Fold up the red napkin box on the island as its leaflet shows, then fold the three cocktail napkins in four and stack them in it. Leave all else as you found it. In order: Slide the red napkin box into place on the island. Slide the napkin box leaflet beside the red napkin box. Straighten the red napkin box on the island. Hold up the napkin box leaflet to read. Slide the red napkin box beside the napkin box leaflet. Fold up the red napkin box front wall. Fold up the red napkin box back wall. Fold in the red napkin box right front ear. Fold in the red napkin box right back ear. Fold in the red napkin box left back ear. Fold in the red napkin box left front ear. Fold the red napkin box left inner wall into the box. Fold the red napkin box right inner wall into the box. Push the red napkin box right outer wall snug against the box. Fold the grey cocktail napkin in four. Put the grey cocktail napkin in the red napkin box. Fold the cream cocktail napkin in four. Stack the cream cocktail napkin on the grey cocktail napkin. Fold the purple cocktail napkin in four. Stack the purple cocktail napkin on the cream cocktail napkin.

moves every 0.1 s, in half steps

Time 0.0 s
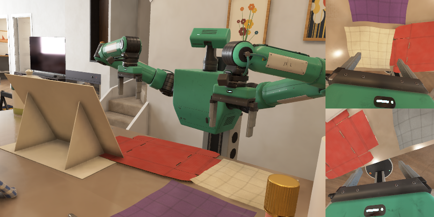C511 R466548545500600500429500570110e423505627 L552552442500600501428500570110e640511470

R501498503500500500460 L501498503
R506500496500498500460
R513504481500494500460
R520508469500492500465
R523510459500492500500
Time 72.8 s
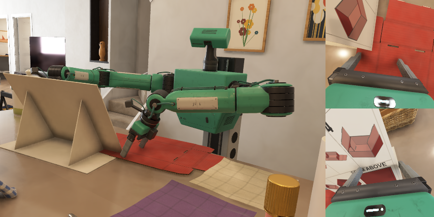C511 R381563510486565425413529541110e413538639 L477589488461590519545501589109e589529459

R506500496
R506500496
R501500498500500500500 L501500498500500500500
hold
hold
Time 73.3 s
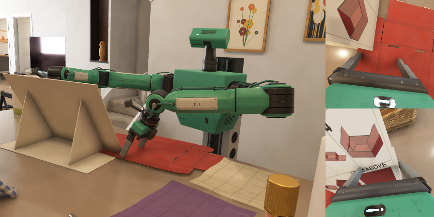C511 R380563509486565425413529541110e413539640 L477589487460590519545500589110e589529459

hold
hold
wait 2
R504500499
R506500500
R507500498
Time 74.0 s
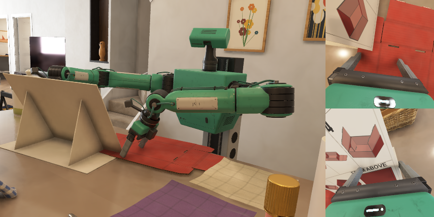C511 R380563510486565425413529541110e413538640 L477589487461590519545501589110e589529459

R509498499
hold
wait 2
R510498497
R510496497
R510494495
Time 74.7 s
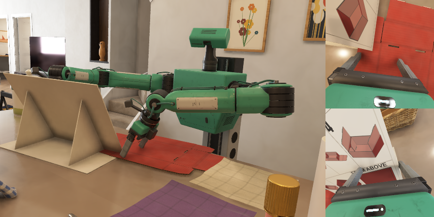C511 R381563510485565425413528541110e413538640 L477589487461590519545501589110e589529459

R512494496
hold
R510496497
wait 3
R509496499
R510494497
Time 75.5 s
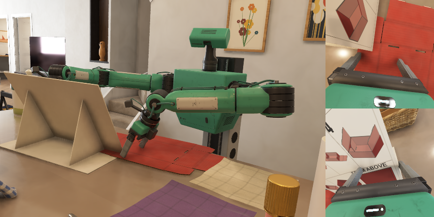C511 R381562509485565425413528541110e414538640 L477589487461590519545500589110e589529459

R511494498
R511494498
hold
R510496497
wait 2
R511494498
R512492496
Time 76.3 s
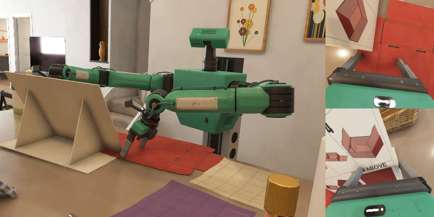C511 R382561509485565425413528541110e414537640 L477589487461590520545500589110e589529459

R512490496
R512490496
hold
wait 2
R512494496
R514492496
